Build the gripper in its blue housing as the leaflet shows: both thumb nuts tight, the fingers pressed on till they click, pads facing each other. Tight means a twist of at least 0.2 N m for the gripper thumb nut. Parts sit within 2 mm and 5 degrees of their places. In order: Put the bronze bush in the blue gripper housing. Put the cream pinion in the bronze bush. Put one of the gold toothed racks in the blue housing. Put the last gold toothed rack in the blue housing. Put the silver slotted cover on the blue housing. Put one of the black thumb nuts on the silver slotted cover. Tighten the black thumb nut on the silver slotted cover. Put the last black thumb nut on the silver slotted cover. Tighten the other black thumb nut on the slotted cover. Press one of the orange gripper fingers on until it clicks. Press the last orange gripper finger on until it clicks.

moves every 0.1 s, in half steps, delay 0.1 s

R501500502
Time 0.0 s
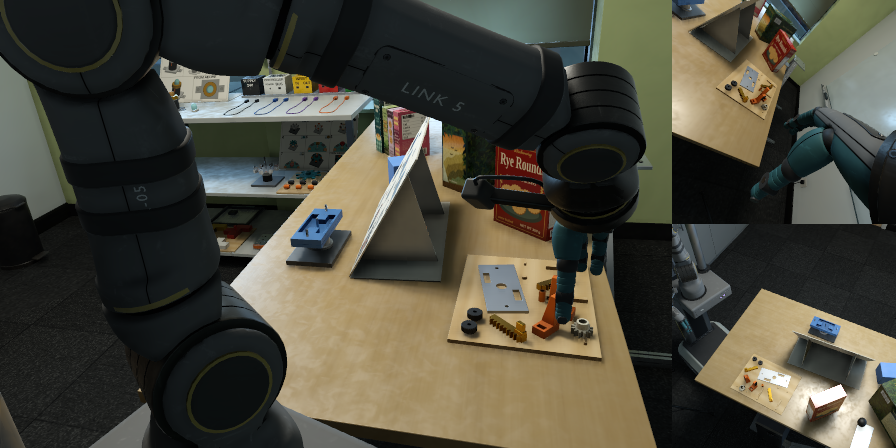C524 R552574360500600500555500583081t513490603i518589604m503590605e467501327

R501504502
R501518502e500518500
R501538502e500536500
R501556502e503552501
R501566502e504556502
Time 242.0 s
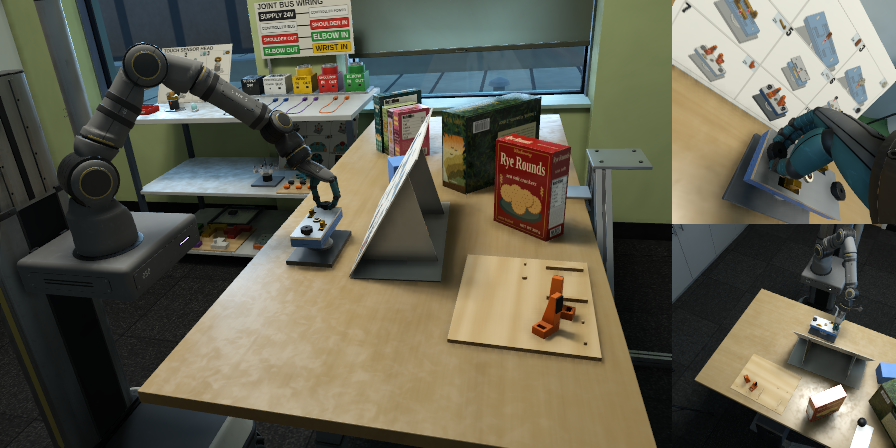C524 R482625550500600500586500450017t508523604i521552605m505553605e395535540

R502498499500550500500t510527489i497486495
R502498499500552500500t512527489
R502498499500542500500
R502498499500528500500
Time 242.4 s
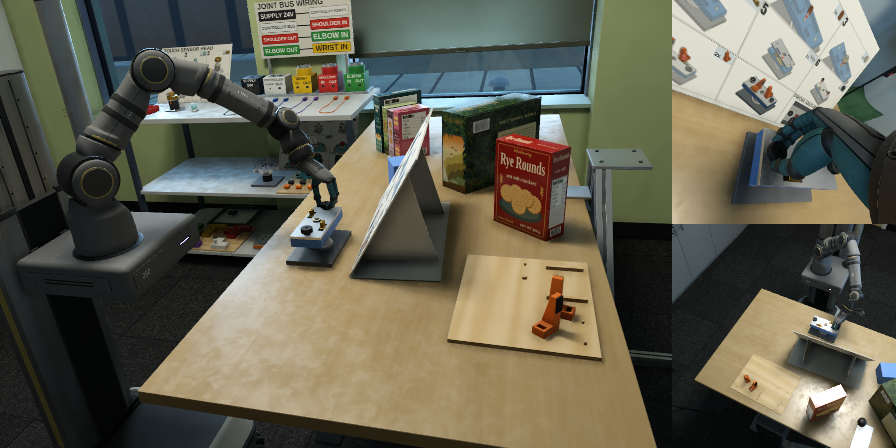C524 R482625550500600500569500428015t505524603i521552605m506553605e397538544

Rt515527489
hold
Rt517527489m499487494
hold
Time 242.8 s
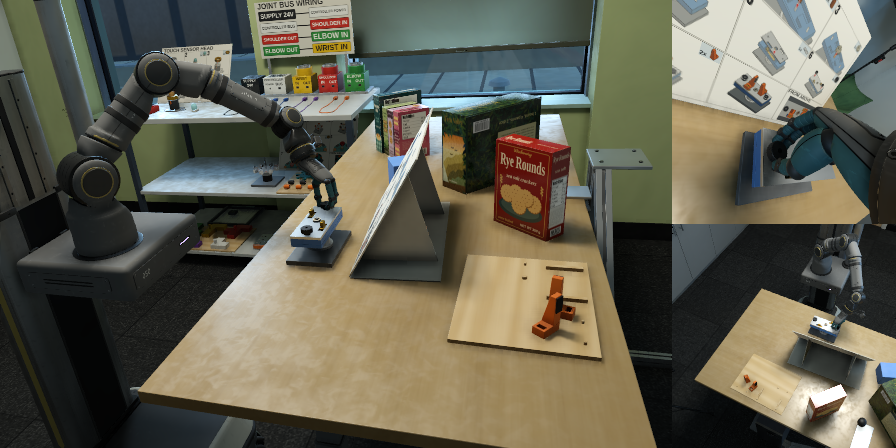C524 R482625550500600500563500422015t505524603i521551605m506553605e398540546

Rt518528488
hold
Rt518528488i496486494
hold
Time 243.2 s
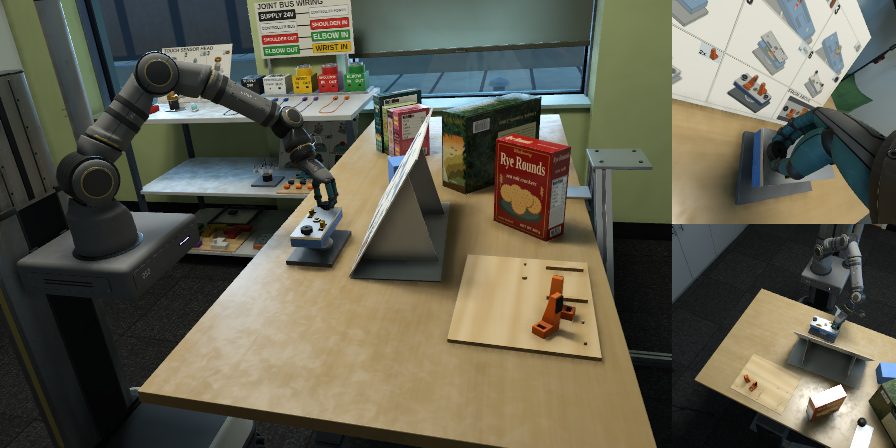C524 R482625550500600500563500422016t506524604i521552605m505553605e398540546

R501500497500500500500t519528487i496485494
hold
hold
hold
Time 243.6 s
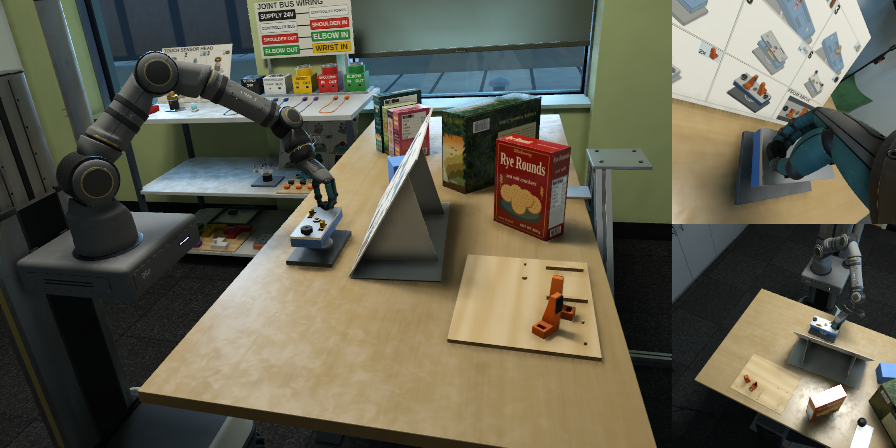C524 R481625550500600500563500423016t509523604i521553605m505552605e398540546

hold
R503498501500488500500t512520494i498489497m499492497
R506498501500472500500t503505499i499497499m500498499
R506498501500462500500t500499500i500501500m500501500
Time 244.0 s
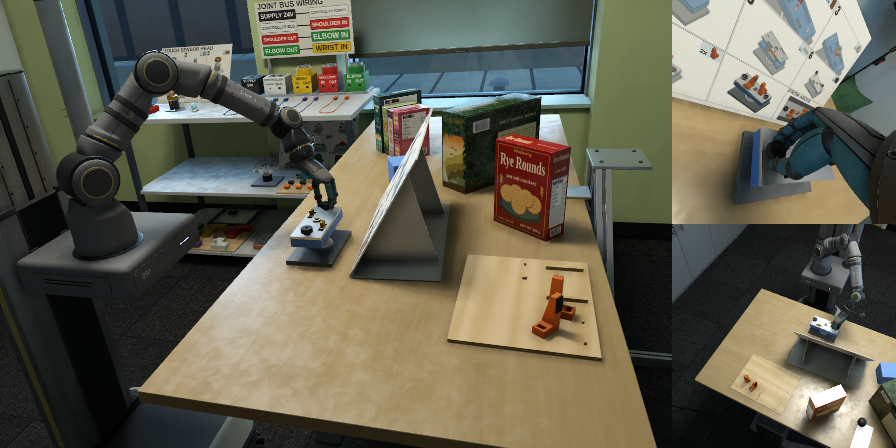C524 R481625550500600500565500424017t509523604i521553606m505552605e398540546

R504500502503460501500t500499500i500501500m500502500
R503498501502470499500t501499500i500502500m500502500
Rt501499500i500503500m500502500
R500498500500494500500t502495500i500507500m501506500
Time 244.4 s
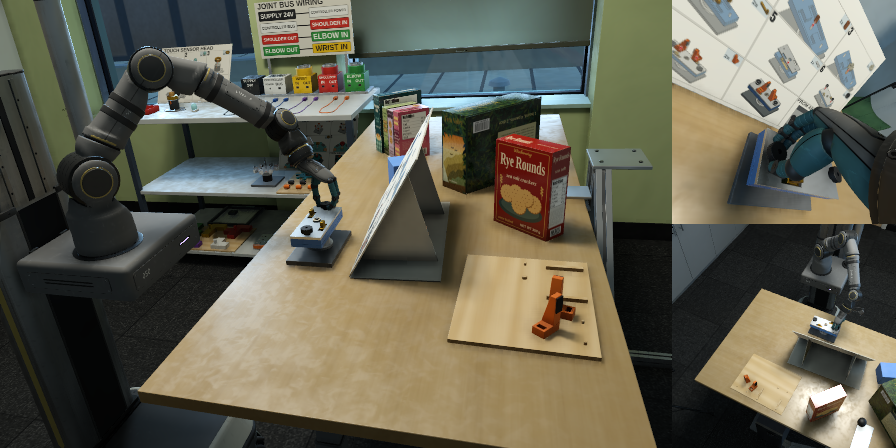C524 R482625550500600500579500438022t508520604i521555606m505554605e396537543

Rt504496500m500506500
Rt504498500i499504500
Rt502501500m500502500
hold
